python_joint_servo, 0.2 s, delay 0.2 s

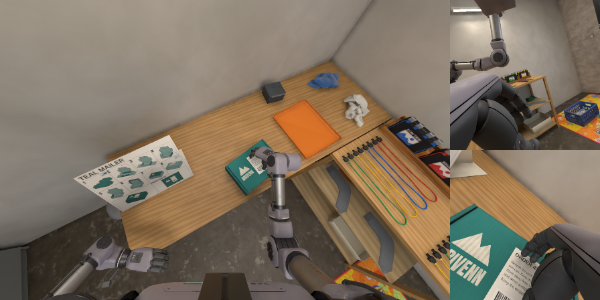R joints 2 -4 103 21 -79 -38, 451 -178 902, -7 3 -100, 78 62 -4, 74, tips 15 3 124, 25 91 126, 5 92 126, -15 92 122, -37 90 109. L joints -55 50 106 119 -74 -109, -19 273 907, -33 -54 -77, -14 84 -53, 30, tips 15 -24 124, 22 -69 125, 5 -70 125, -13 -70 121, -33 -71 110. Torso joints 598. Base. Head 0 69. Camera 216 0 1685, 36 0 -93, 0 -100 0
right.servo_j([0.028, -0.063, 1.790, 0.360, -1.373, -0.654])
right.gripper.move(0.074)
right.move_thumb(0.015, 0.003, 0.124)
right.move_index(0.025, 0.091, 0.126)
right.move_middle(0.005, 0.092, 0.126)
right.move_ring(-0.015, 0.092, 0.122)
right.move_little(-0.037, 0.090, 0.109)
left.servo_j([-0.961, 0.880, 1.855, 2.071, -1.287, -1.903])
left.gripper.move(0.030)
left.move_thumb(0.015, -0.024, 0.124)
left.move_index(0.022, -0.069, 0.125)
left.move_middle(0.005, -0.070, 0.125)
left.move_ring(-0.013, -0.070, 0.121)
left.move_little(-0.033, -0.071, 0.110)
torso.move(0.598)
base.move(0.000, 0.000, 0.000)
head.move(0.000, 1.200)

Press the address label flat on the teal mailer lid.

right.servo_j([0.016, -0.052, 1.735, 0.401, -1.280, -0.677])
right.move_thumb(0.015, 0.002, 0.124)
right.move_index(0.024, 0.091, 0.126)
right.move_little(-0.037, 0.091, 0.109)
left.servo_j([-0.962, 0.879, 1.855, 2.071, -1.288, -1.904])
left.move_thumb(0.015, -0.025, 0.124)
left.move_index(0.023, -0.069, 0.125)
left.move_middle(0.005, -0.069, 0.125)
left.move_ring(-0.013, -0.070, 0.122)
head.move(-0.001, 1.200)
